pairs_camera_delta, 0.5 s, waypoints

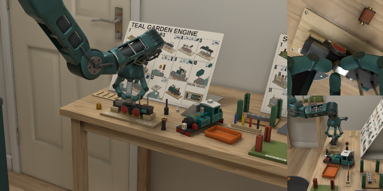R -51 23 1668, -9 93 35, 84 26 -48, 18, tips 0 -14 133, 16 9 136, -17 10 137. Base. Camera 1433, 2 -94 -33

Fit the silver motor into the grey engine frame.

position x=+0 y=+3 z=+1 rotation rx=-0.9 ry=+0.6 rz=-1.7 grip=-15 index index_x=-7 index_y=-4 index_z=-4 middle middle_x=+7 middle_y=-4 middle_z=-4 | base forward=+0 left=+0 turn_left=+0.0
